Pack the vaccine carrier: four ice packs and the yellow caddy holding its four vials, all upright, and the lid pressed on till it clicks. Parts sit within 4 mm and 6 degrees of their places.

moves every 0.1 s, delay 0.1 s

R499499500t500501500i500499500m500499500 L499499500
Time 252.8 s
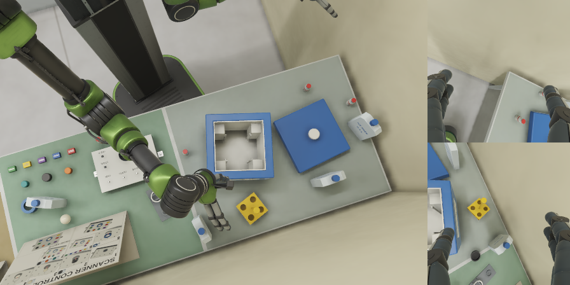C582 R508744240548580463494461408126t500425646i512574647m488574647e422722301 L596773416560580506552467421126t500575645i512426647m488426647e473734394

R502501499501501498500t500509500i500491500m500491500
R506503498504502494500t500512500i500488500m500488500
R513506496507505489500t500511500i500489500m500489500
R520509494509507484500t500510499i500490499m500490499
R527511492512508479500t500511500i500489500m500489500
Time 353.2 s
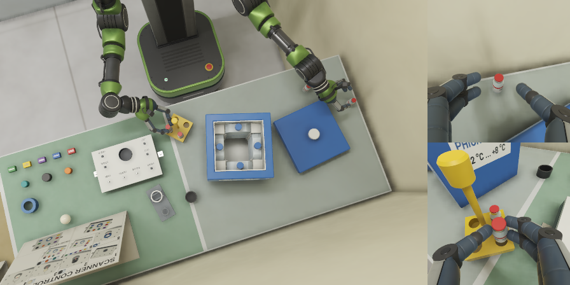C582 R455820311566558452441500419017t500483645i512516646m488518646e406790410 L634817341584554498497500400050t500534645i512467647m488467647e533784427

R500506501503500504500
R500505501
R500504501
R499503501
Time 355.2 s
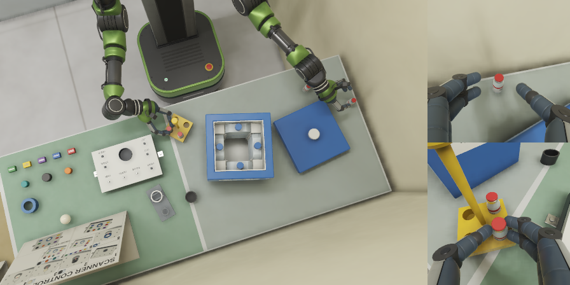C582 R455828311563563454441500419017t500483645i512516646m488517646e406790409 L634817341584554498497500400050t500534645i512467647m488467647e533784427

hold
hold
R499499501t500503499i500497499m500495498 L504506501t500495500i500505500m500505500
Rt500501500i500499500m500499500 L510514501
R499498501t500499500i500501500m500501500 L514520500t500495500i500505500m500505500
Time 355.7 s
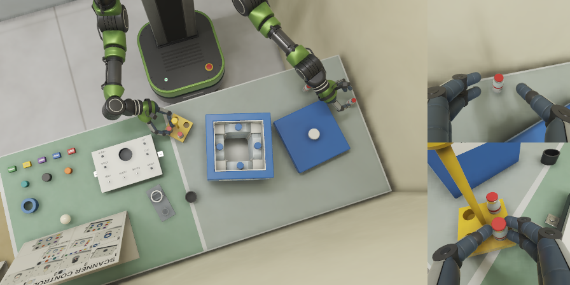C582 R455828311563563454441500419017t500483645i512516646m488517646e406790409 L634817341584554498497500400049t500533645i512467647m488467647e533784427

R499497501t500498500i500503500m500503500 L516522500t500495500i500505500m500505500
R497492502t500497500i500504500m500504500 L516521500t500495500i500505500m500505500
R495487504t500494500i500506500m500506500 L515520501t500495500i500505500m500505500
R492480506t500486500i500514500m500513500 L514516501t500495500i500505500m500505500
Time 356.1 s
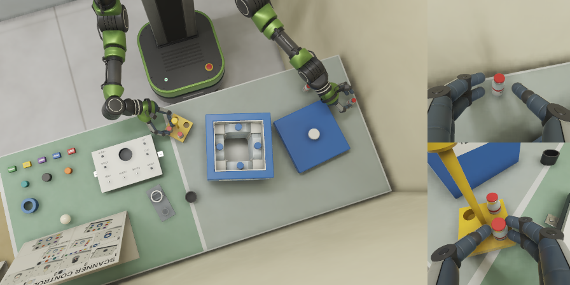C582 R455827311563563454441500419021t500480645i512518646m488520646e406790409 L639824341584554498497500400036t500527646i512473647m488474647e537782425

R488475507t500479500i500521500m500520500 L511514501t500495500i500505500m500505500
R482468506500501500500t500481500i500520500m500518500 L507508500t500495500i500505500m500505500
R475463501500503499500m500513500 Lt500495500i500505500m500505500
R469461484499506498500i500507500m500506500 Lt500495500i500505500m500505500
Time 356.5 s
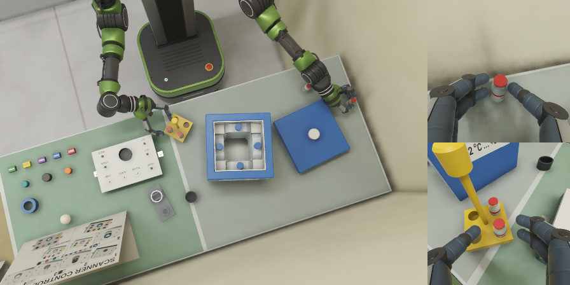C582 R452820313563563454441500419057t500462646i512536647m488537647e405791411 L643829340584554498497500400025t500521645i512479647m488479647e540780423

R467463464498510498500 L500499501t500495500i500505500m500505500
R470469445498514498500t500499500 Lt500500499i500505500m500500499
R476475434498516498500 Lt500499500i500501500m500501500
R482481435498515498500 Lt500495498i500502499m500504499
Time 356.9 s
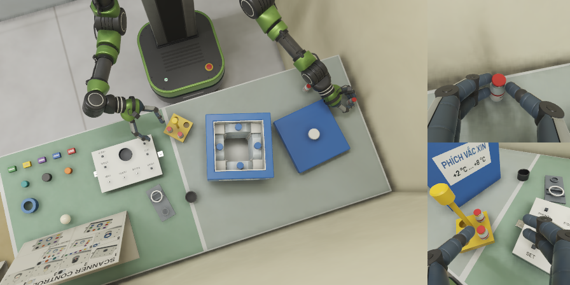C582 R442808305560561448434500425069t500457646i512542647m488542647e404790405 L643829341584554498497500400019t500518646i512483647m488482647e540780422

R486485441497514498500 Lt500491497i500504498m500507498
R490489453497511498500
R492491464498509499500
R495494478
